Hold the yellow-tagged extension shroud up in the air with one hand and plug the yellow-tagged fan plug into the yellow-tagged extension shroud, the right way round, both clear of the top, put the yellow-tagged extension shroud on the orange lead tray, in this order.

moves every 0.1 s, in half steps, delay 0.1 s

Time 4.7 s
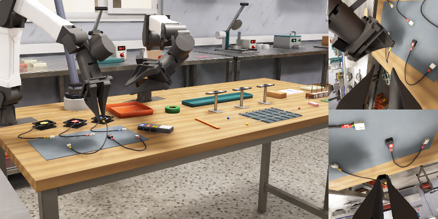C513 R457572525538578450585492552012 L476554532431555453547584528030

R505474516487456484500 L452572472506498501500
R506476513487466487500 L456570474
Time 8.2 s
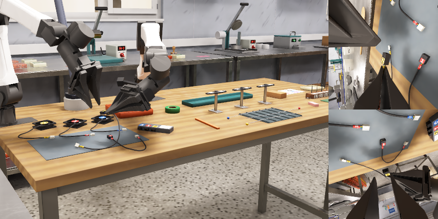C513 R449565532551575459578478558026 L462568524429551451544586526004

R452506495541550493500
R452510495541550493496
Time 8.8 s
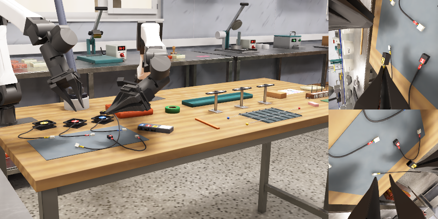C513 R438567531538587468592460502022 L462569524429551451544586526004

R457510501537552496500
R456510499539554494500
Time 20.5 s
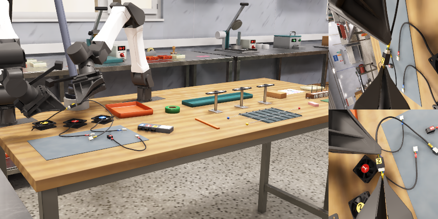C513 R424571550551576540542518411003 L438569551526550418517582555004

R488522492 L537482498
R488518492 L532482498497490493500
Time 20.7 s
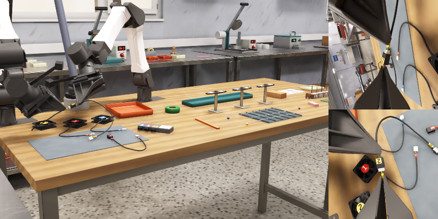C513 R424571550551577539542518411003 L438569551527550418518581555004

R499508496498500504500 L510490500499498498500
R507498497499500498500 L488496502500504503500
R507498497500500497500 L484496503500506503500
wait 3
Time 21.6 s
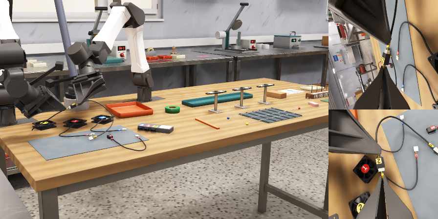C513 R424571550551576540542518411018 L438569551526551418518581555004

R469480481498498501508 L501496502500502500500
R444472475491494502500 L511496507498508501500
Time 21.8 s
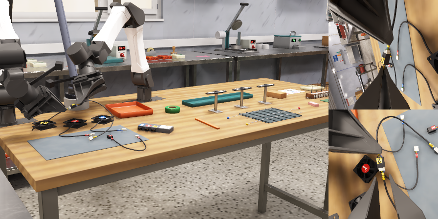C513 R423570550551576541542519411030 L438570551526551418518581556004

R428476484483486504515 L521496517498516501500
R425494522476472509500 L538498526497520500500
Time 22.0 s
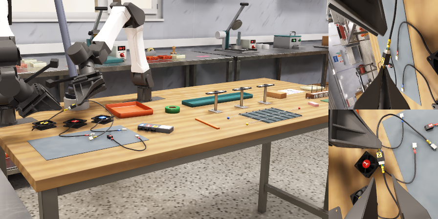C513 R417568547550577540544517412041 L438570552524551417520581555004

R434510558472460513515 L544496526496520501500
R441518576469456512500 L537498524496520501500
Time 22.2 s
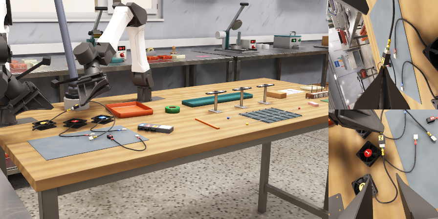C513 R411568550543582538552512416056 L442571555518551416523581554004

R445524578470458514515 L528498519496516501500
R456534561476466512500 L517496512497510500500
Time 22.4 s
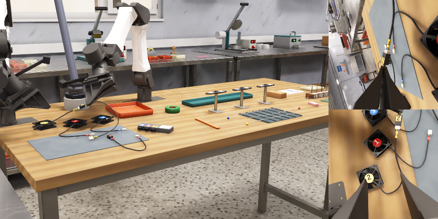C513 R406569557535587534563505423071 L445571557513551415526581552003

R500500500500500500500 L500500500500500500500
hold
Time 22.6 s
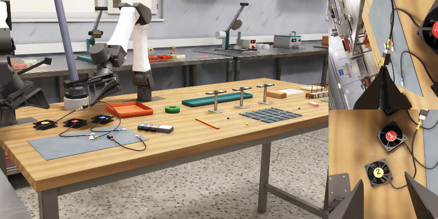C513 R402572561530590531569502428075 L446572558511551414528581551003

hold
hold
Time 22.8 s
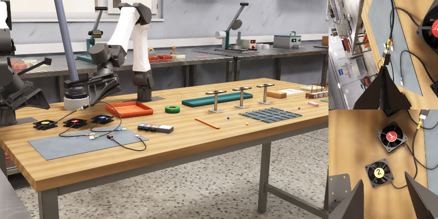C513 R404570559532588534566504425075 L446572558512551415527581552004

hold
hold
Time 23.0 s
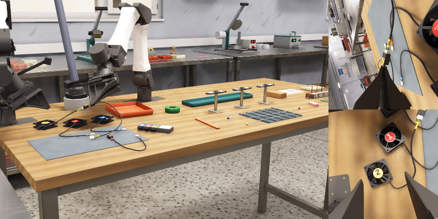C513 R404570559532588534566504425075 L446572558512551415527581552004

hold
hold
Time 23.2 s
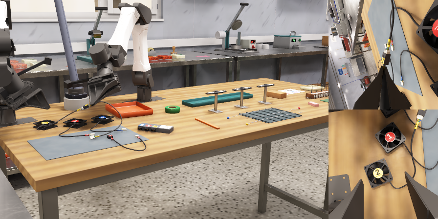C513 R404570559532588534566504425075 L446572558512551415527581552004

hold
hold
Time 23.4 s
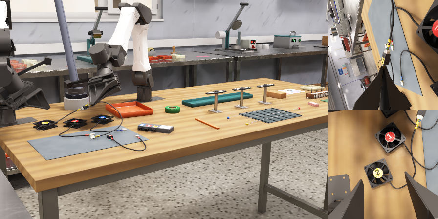C513 R404570559532588534566504425075 L446572558512551415527581552004

R503504495498486501500
R503512495498472504500
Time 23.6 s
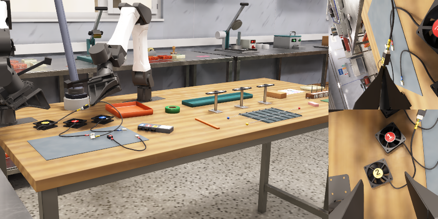C513 R404570559532588534566504425075 L446572558512551415527581552004

R503520497498458507500
R504524502499452508500
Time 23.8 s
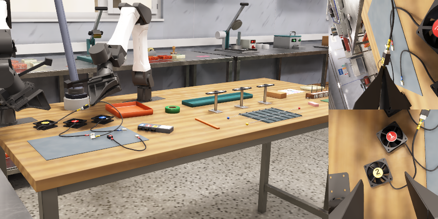C513 R404572559527589537574506433075 L446572558512551415527581552004

R499532508502454509500
R494540512502460509500
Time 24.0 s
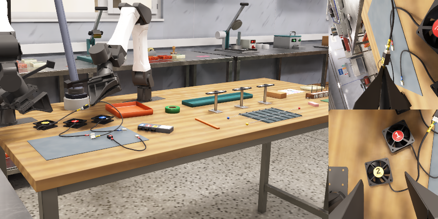C513 R404574560518589542583509445075 L446572558512551415527581552004

R493536511499472506500
R496530511500482503500
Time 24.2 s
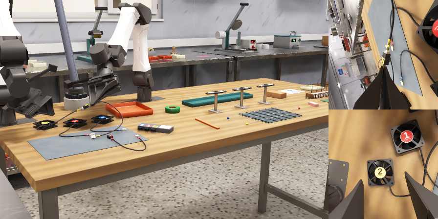C513 R404578561511589544589511455075 L446572558512551415527581552004

R495520509
hold
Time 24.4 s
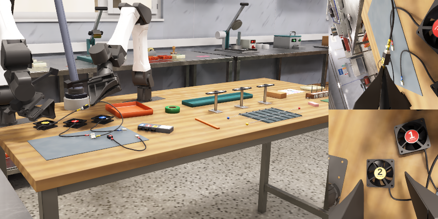C513 R404580562509589544590511459075 L446572558512551415527581552004

hold
hold
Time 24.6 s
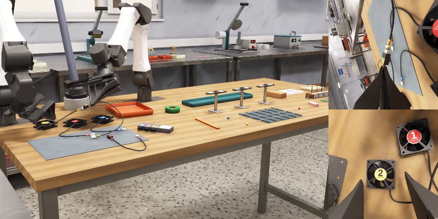C513 R404580562509589545590511459075 L446572558512551415527581552004

R493512508500498500500
R490520510500498497500
R490528513
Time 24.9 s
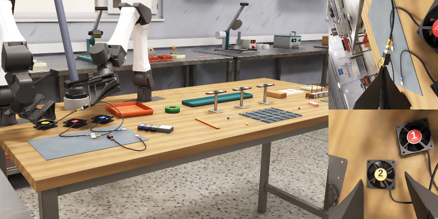C513 R403581563509589545590511459075 L446572558512551415527581552004

R492532512502498499500
R495530507
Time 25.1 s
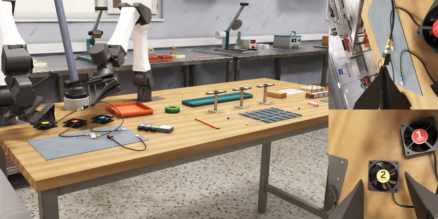C513 R402584564509589545591511460075 L446572558512551415527581552004

R497524505
R498514504
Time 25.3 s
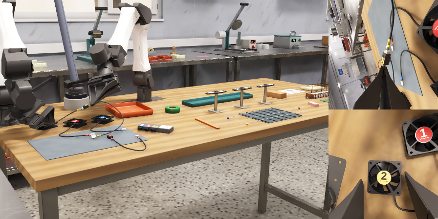C513 R402586564509589545591511460075 L446572558512551415527581552004

R498508504
hold
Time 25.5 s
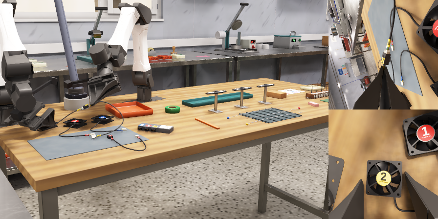C513 R402587564509589545591511460075 L446572558512551415527581552004

hold
R500504503503500500480
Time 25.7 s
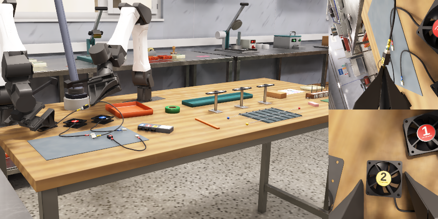C513 R402587564509589545591511460075 L446572557512551415527581552004

hold
R498502501502500499500
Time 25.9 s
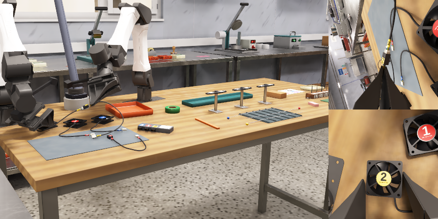C513 R402587565509589546591511460061 L446572557512551415527581552004

hold
hold
R498504501500500500492
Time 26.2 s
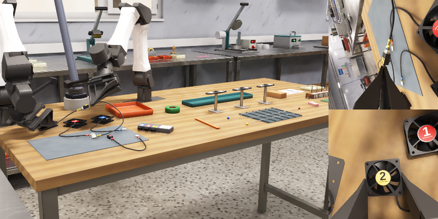C513 R402587565509589546591511460061 L446572557512551415527581552004

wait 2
R509480498500498497500 L499468498500500503500
R517454496499496496500 L500438503499500506500
R523420494496494495500 L497402513500500510500
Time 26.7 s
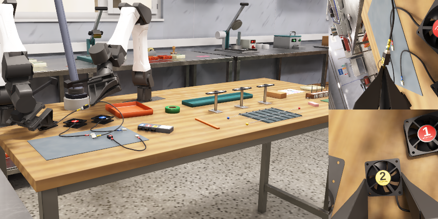C513 R402586565508588546591512461061 L447571558512552415527580553003

R526400497495490494500 L501376520502502512500
R531390513495482491500 L505368535508504514500
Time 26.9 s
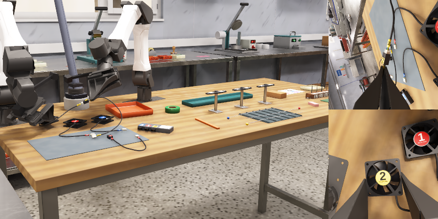C513 R404578564508589545592510463061 L447563559511554416525580554004

R535396531495474491500 L511380552518506516500
R534412552496464488500 L518414583531508519500
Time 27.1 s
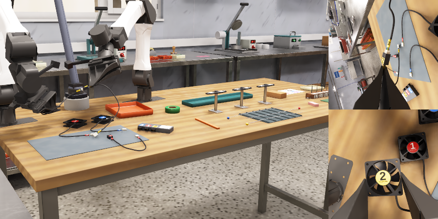C513 R407569565507589544595507469061 L447552563507557418524579557003

R531432565496458488500 L524446609540510521500
R530456573498452491500 L526476625546512525500
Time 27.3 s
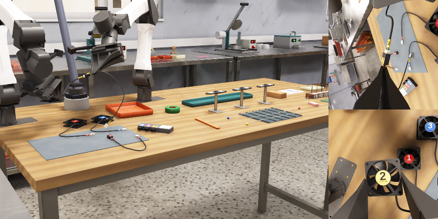C513 R410561572504590543599503486061 L450545574499569428521571568003

R533474576501450494500 L526492628546512532500
R531486577500446500500 L525502626543508540500
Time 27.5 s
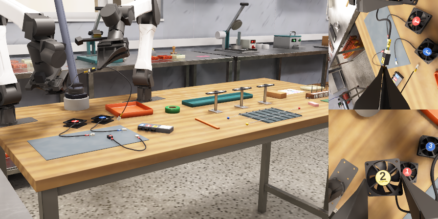C513 R412558576500591542600501498061 L452545583493578437520563575003

R531496580500442503500 L525510624536506545500
R530510576498442504504 L523540612531504542500
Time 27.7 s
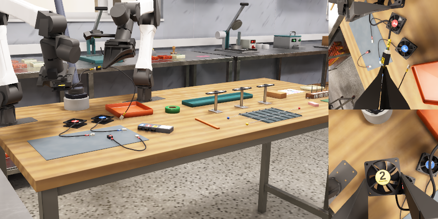C513 R415558584492591541599501517060 L454545594481584449514554583003

R528528573498444507500 L518574596529502536500
R524550565496448508500 L510608569524502527500
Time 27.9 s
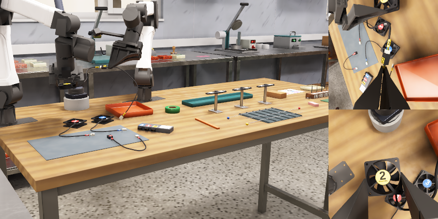C513 R417559591483591539594503535061 L457550604470585457508548588003

R520568556498456510500 L502624544517502517500
R510582541498468507500 L501622527510502510500
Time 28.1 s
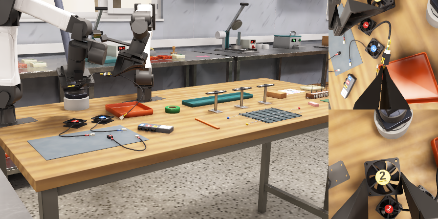C513 R419564597474590535587506549061 L458560610464586464505541591004

R501586527499480506500 L501608520505502506500
R494574515 L500582513
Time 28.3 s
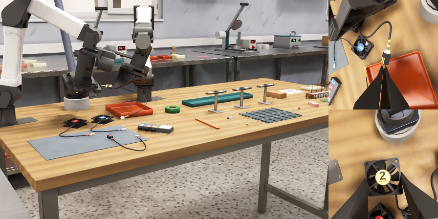C513 R421571600469590532582508557061 L458572612462586466504538592004

R491558508500492503500 L499560511
R491534505500494503500 L498534507
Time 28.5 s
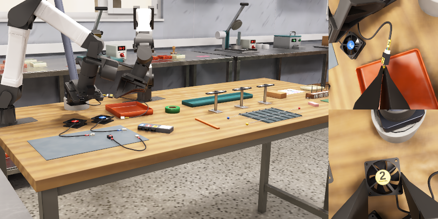C513 R420578601468590531581508558061 L458579612461586466504538592004

hold
R493508501
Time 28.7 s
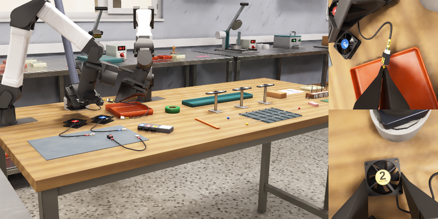C513 R420580602468590531580508559061 L458581613461586466504538592004

L498504504
hold
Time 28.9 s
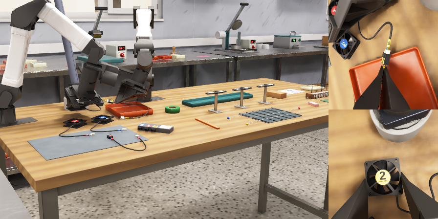C513 R420580602468589531580509559061 L458581613461586466504538592004

hold
hold
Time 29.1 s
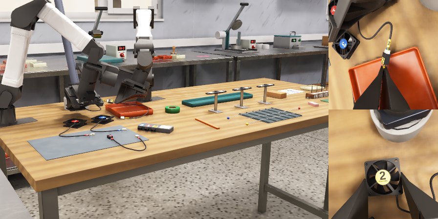C513 R420580602468589531580509559061 L458581613461586467504538592004

hold
hold
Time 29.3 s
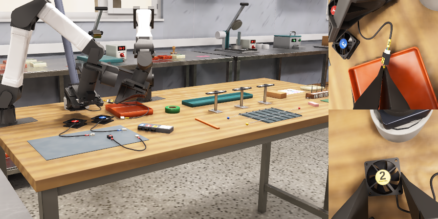C513 R420580602468589531580509559061 L458581613461586467504538592004

hold
hold
